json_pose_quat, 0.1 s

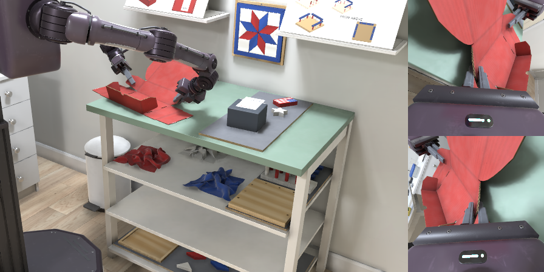R 610 -132 35, -2 78 -63, 73 -42 -54, 8. L 599 156 35, 5 -77 -63, -69 -49 53, 8. Base. Camera -592 -1503 730, 64 64 -42, 72 -69 4
{"right": {"position": [0.610, -0.132, 0.035], "rotation": [0.397, -0.827, -0.364, -0.163], "gripper": 0.008}, "left": {"position": [0.599, 0.156, 0.035], "rotation": [0.388, 0.843, -0.326, 0.182], "gripper": 0.008}, "base": [0.000, 0.000, 0.000]}

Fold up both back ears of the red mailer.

{"right": {"position": [0.606, -0.137, 0.030], "rotation": [0.368, -0.768, -0.481, -0.208], "gripper": 0.000}, "left": {"position": [0.595, 0.160, 0.031], "rotation": [0.357, 0.789, -0.447, 0.225], "gripper": 0.001}}
